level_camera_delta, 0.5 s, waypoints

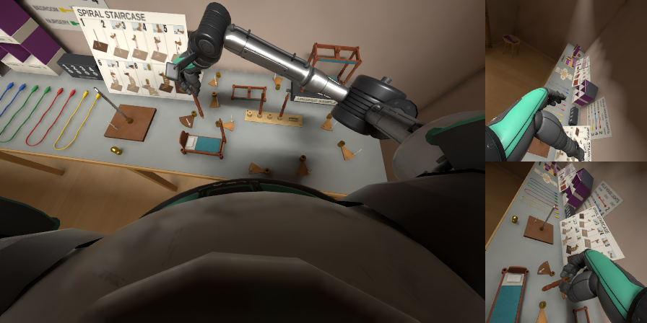R -150 379 380, -1 100 2, -82 -2 57, 4, tips 16 39 123, 21 58 124, 4 58 124, -10 40 66, -21 39 60. L -460 -83 289, -12 46 88, 92 -27 27, 96, tips 15 12 123, 21 -106 124, 4 -106 125, -13 -107 122, -28 -104 102. Base. Head -8 68. Camera 603, 0 93 37, 100 0 0

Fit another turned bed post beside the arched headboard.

R426531467500476500496t501506498i500497499m500498499r500500500l500500500 L499500499500500500500 B500500501
